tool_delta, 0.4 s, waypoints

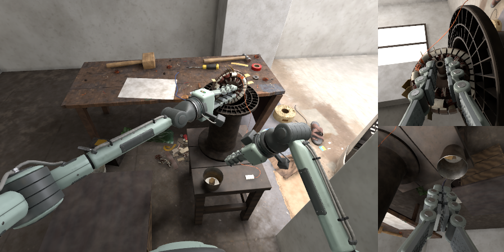R 135 546 382, -38 87 32, -62 1 -78, 0. L 141 413 564, 74 15 66, -1 98 -20, 15. Camera 1091, 0 71 70, 100 0 0

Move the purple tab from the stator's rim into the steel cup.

R512521570492503500500 L499499500501500500485
